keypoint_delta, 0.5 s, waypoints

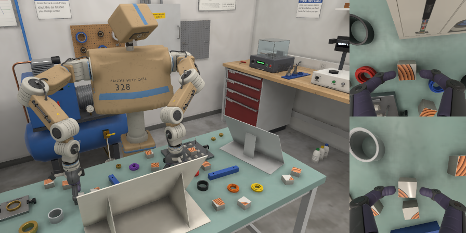R -401 708 778, 0 100 0, -29 0 96, 47, tips 0 -32 130, 0 31 130. L -4 708 889, 0 100 0, -91 0 -41, 46, tips 0 31 131, 0 -31 131. Base. Camera 728, -1 41 91, 100 1 0

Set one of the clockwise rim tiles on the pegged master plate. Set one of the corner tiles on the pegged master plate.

R500500500496500516505500484t500509500i500491500 L500500500515499506486499493t500492500i500509500 B500500500
